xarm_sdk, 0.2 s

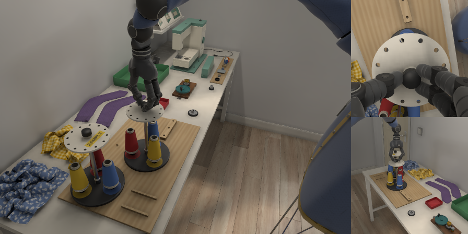R 739 129 1022, 0 0 -100, -100 6 0, 17, tips 0 -21 176, 15 19 178, -15 20 178. Base. Camera 222 684 1503, 45 -67 -58, -81 -58 4
arm.set_servo_cartesian([738.9, 128.7, 1022.2, 179.9, -0.1, -93.2])
arm.set_gripper_position(97)
arm.move_thumb(0.0, -20.6, 175.8)
arm.move_index(15.2, 19.0, 177.6)
arm.move_middle(-15.2, 19.6, 177.5)
base.move(0.0, 0.0, 0.0)

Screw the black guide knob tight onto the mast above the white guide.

arm.set_servo_cartesian([737.9, 127.6, 1024.0, 180.1, 0.0, -120.2])
arm.set_gripper_position(16)
arm.move_thumb(0.0, -7.7, 170.8)
arm.move_index(15.2, 9.9, 174.4)
arm.move_middle(-15.2, 9.8, 174.3)
base.move(0.0, 0.1, 0.0)
